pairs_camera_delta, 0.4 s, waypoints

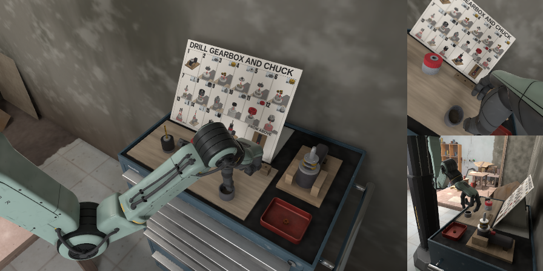R 94 110 805, 6 74 67, 59 -57 57, 58, tips 19 18 149, 31 94 150, 8 95 150, -13 48 80. Base. Camera 711, -5 -74 -67

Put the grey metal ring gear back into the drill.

position x=-30 y=+20 z=+13 rotation rx=-0.3 ry=-0.8 rz=-0.1 grip=+1 thumb thumb_x=+0 thumb_y=+0 thumb_z=+0 index index_x=+0 index_y=+0 index_z=+0 middle middle_x=+0 middle_y=+0 middle_z=+0 ring ring_x=+0 ring_y=+0 ring_z=+0 | base forward=+0 left=+0 turn_left=+0.0
